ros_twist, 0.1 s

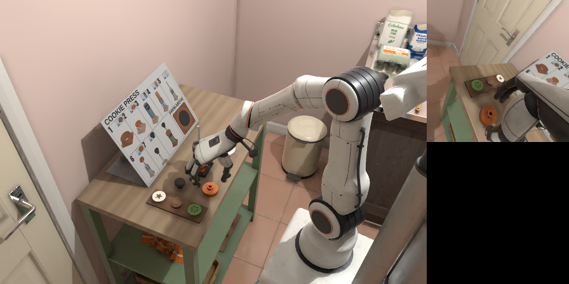R 492 -50 63, 1 0 -100, 78 63 1, 72, tips 21 19 176, 34 113 178, 9 113 178, -14 57 94, -31 55 85. Base. Camera 28 691 1057, 38 -62 -68, -85 -52 0

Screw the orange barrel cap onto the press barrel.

twist: {linear: {x: -0.006, y: 0.003, z: -0.034}, angular: {x: 0.00, y: 0.00, z: 0.00}}
gripper: {position: 0.072}
thumb: {thumb_x: 0.000, thumb_y: 0.000, thumb_z: 0.000}
index: {index_x: 0.000, index_y: 0.000, index_z: 0.000}
middle: {middle_x: 0.000, middle_y: 0.000, middle_z: 0.000}
ring: {ring_x: 0.000, ring_y: 0.000, ring_z: 0.000}
little: {little_x: 0.000, little_y: 0.000, little_z: 0.000}
cmd_vel: {linear: {x: 0.000, y: 0.000}, angular: {z: 0.00}}
